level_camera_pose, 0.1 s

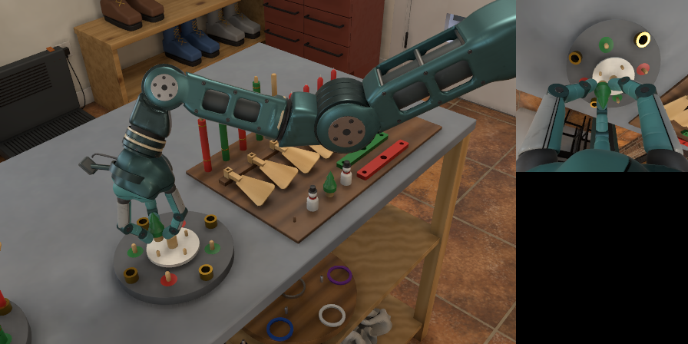R -199 598 650, 1 100 1, 70 -1 72, 20, tips 0 -18 152, 17 10 152, -16 9 152. Base. Camera 690, -3 60 80, 100 5 0
R450649413501600501570499572020t500500500i500500500m500500500 B500500500

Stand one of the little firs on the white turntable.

R449654412500600500570500572006t500513494i485491492m516490491
